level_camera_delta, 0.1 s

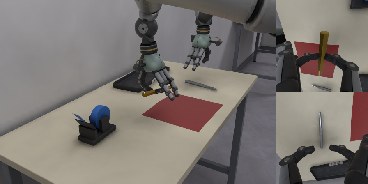R 287 398 1261, 1 100 1, -66 1 -75, 37, tips 0 -28 129, 23 103 129, 0 26 131, -23 100 132. L 51 396 925, 11 99 -8, -79 14 60, 11, tips 0 14 129, 23 -87 141, 0 -14 130, -23 -78 145. Base. Camera 510, -1 39 92, 100 2 0

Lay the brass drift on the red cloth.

R498534506501501500499t500500501i500500500m500500500r500504496 L500499500500500500489t500491494i500498499m500513492r500500500 B500500500
